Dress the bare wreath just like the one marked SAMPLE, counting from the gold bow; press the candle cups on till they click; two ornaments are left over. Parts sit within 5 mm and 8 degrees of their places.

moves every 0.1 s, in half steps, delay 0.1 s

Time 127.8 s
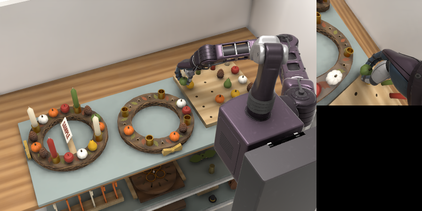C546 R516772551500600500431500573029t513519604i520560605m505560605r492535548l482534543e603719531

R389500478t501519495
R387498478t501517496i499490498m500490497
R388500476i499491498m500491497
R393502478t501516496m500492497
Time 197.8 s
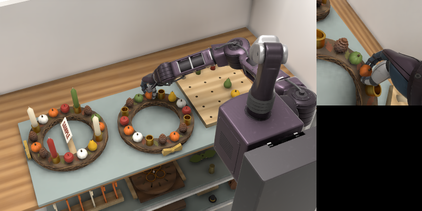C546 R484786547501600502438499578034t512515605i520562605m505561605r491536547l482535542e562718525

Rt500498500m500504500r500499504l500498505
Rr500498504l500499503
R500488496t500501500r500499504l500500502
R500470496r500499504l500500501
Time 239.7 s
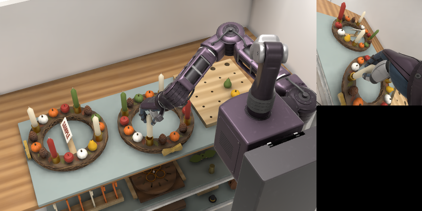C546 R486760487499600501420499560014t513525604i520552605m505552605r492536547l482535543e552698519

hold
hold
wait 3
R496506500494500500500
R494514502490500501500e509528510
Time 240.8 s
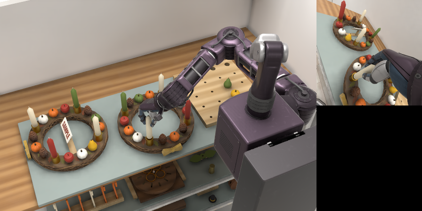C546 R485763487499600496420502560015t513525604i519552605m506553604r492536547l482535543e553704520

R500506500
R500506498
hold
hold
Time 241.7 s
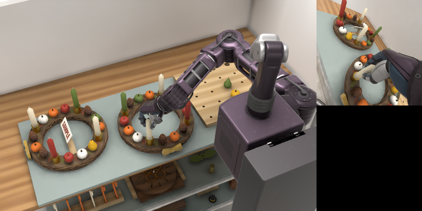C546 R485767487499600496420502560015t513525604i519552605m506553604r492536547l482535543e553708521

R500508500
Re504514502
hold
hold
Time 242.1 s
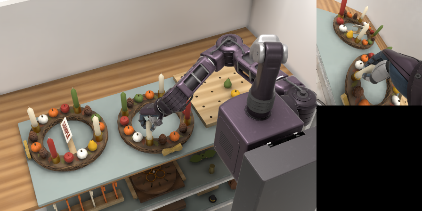C546 R485769488499600496420502560015t513525604i519552605m505553605r492536547l482535543e554712521

R500502498
hold
Rt501509498i499495499
Rt500503500i500498500m500499500
Rt500499500i500501500m500501500
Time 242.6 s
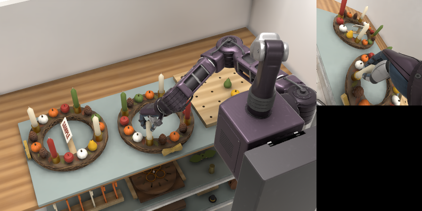C546 R485769488499600496420502560015t513525604i519552605m505553605r492536547l482535543e554713521

Rt500497500i500503500m500503500
Rt500495500i500505500m500505500
Rt500486500i500516499m500514500r500500503l500500502
Rt500489500i500513500r500499503l500499503
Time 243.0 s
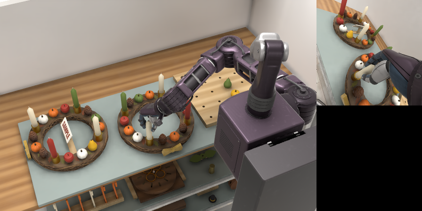C546 R485769488499600496420502560023t513521604i519556606m505557605r492536547l482535543e554713521

Rr500498506l501498505
Rr500500504l500499503
Rr500500503l500500503
R500496498r500500502l500500502
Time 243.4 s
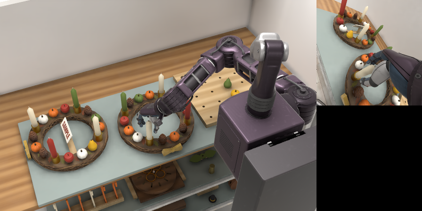C546 R485769488499600496420502560044t513511604i519568606m505568605r492534553l482533547e554713521

R500482498
R500462498r500500502
R502436500500498500500l500500501
R508416502500494500500r500500501e514416503
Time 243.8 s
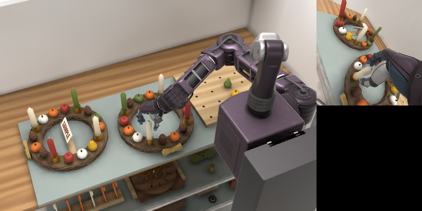C546 R485764487499600496420502560044t513511604i519568606m505568605r492534555l482533549e554711521

R531416510502490500500e536384506
R559430521502486498500e567382510
R584458531500482498500e597422522
R596480537500480500500
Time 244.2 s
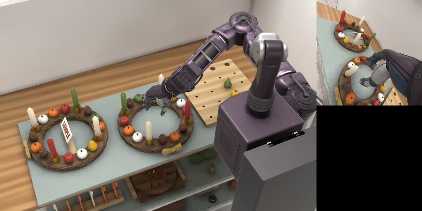C546 R493749491500600497415501553044t513511604i519568606m505568605r492534555l482533550e561691523

R598496538502478500500
R598500538502478500500
R598502538502476498500e637520516
R598500538502476498500e640520502
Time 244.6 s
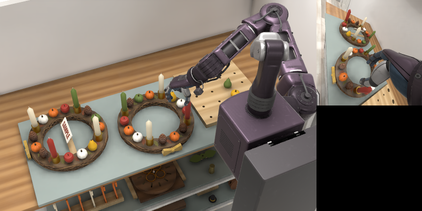C546 R513747499499600498408500540044t513511604i519568606m505568605r492534555l482533550e586687529

R600500538502476498500e646516488
R598500536502478500500e643512472
R598500536502480500500
R594500537502480498500
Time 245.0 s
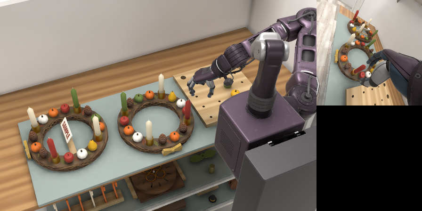C546 R534748508499600500403499524044t513511604i519568606m505568605r492534555l482533550e615691527

R588500533500482498500
R576500530500486500500
R555500521502490500500
R533500514
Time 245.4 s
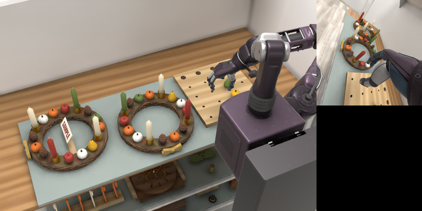C546 R551748515499600500401499513044t513511604i519568606m505568605r492534555l482533550e639696517

R512500505500498498500
hold
R498500500
hold
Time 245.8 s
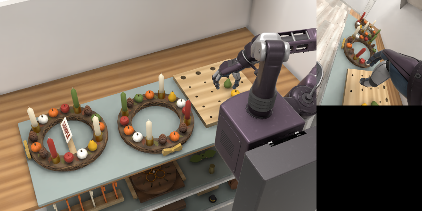C546 R554748516499600500401499512044t513511604i519568606m505568605r492534555l482533550e644698514

hold
hold
hold
hold
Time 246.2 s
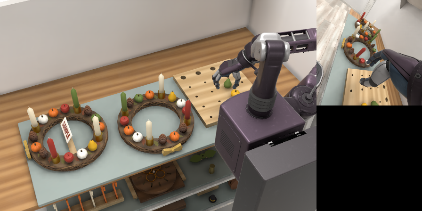C546 R554748517499600500401499512044t513511604i519568606m505568605r492534555l482533550e644698514

hold
hold
hold
hold
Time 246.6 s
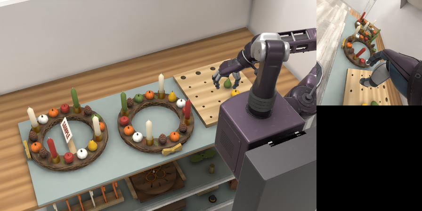C546 R554748517499600500401499512044t513511604i519568606m505568605r492534555l482533550e644698514

done
